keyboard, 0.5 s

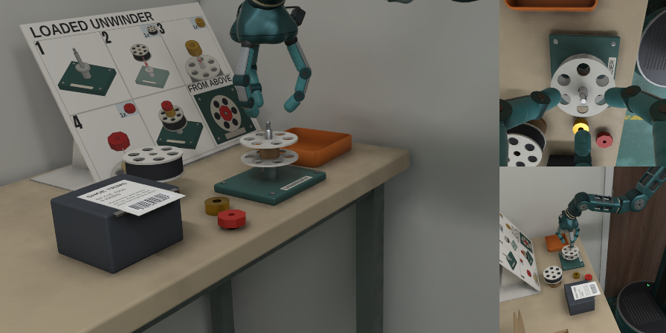R 15 212 982, 0 100 0, 39 0 -92, 52, tips 0 -34 152, 29 17 152, -30 17 153. Base. Camera 346, -2 30 95, 100 5 0

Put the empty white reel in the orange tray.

> f21 s1 z48 thumb 0 -22 0 index 18 11 0 middle -18 10 0
